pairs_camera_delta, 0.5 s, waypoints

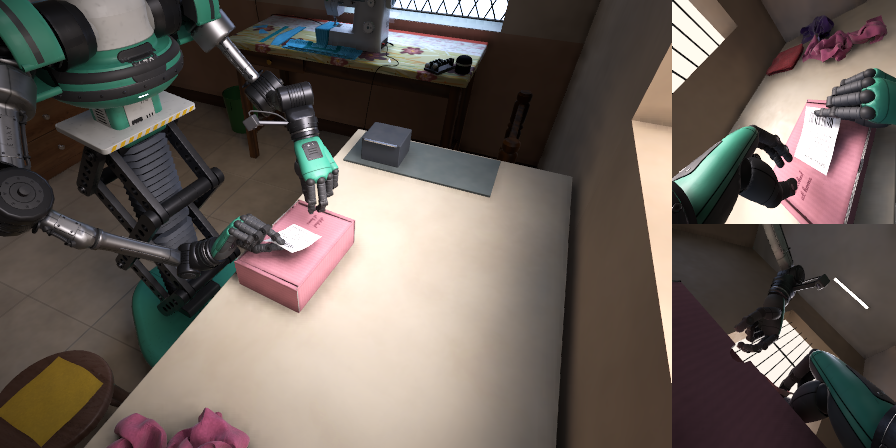R -117 38 837, 93 29 -22, 18 -90 -40, 0, tips 15 40 123, 17 50 125, 6 45 62, -10 43 56, -22 42 51. L -53 -47 899, 0 75 67, -42 -60 68, 22, tips 15 -28 125, 24 -65 126, 6 -65 125, -10 -40 66, -21 -39 60. Base. Camera 697, 0 -75 -66

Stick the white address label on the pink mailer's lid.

R: position x=+0 y=+1 z=+0 rotation rx=+0.6 ry=+0.1 rz=+0.2 grip=+1 thumb thumb_x=+4 thumb_y=+16 thumb_z=-6 index index_x=+4 index_y=-19 index_z=-9 middle middle_x=+0 middle_y=-1 middle_z=+1 ring ring_x=+0 ring_y=+0 ring_z=+0 little little_x=+1 little_y=+0 little_z=+1 | L: position x=-22 y=+60 z=+0 rotation rx=+0.0 ry=+0.1 rz=-0.1 grip=+1 thumb thumb_x=+0 thumb_y=+0 thumb_z=+0 middle middle_x=+0 middle_y=-1 middle_z=+0 ring ring_x=+0 ring_y=+0 ring_z=+0 little little_x=+0 little_y=+0 little_z=-1 | base forward=+0 left=+1 turn_left=+0.0
